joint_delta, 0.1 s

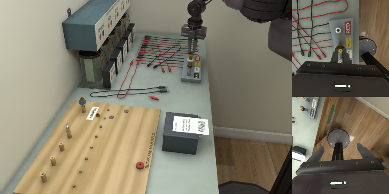R joints 158 23 -123 137 -43 41 -157, 299 -68 323, 0 0 -100, 0 -100 0, 110. L joints 92 13 -116 64 -67 13 100, 575 98 94, 0 0 -100, -69 -72 0, 12. Torso joints 826. Base. Camera -436 731 635, 76 -30 -58, -36 -93 1

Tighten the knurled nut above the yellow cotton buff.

R500500499498500501498500 L522488447510540536243488 B500500500
